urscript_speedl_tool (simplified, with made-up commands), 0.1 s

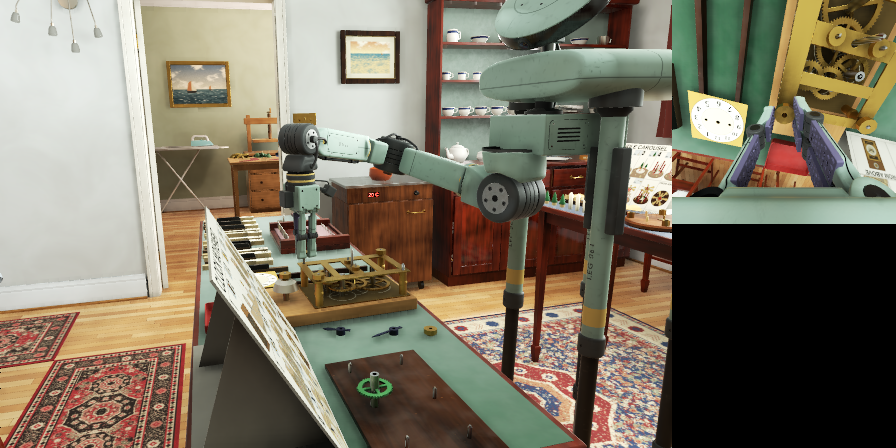R -81 292 1073, 0 100 0, 50 0 -87, 23. Base. Camera 415, 0 22 98, 100 2 0

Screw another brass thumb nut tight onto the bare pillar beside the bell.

speedl(in_tool([0.000, 0.000, 0.000, 0.00, 0.00, 0.00]), a=5)
rq_move(234)
set_base([0.000, 0.000, 0.00])
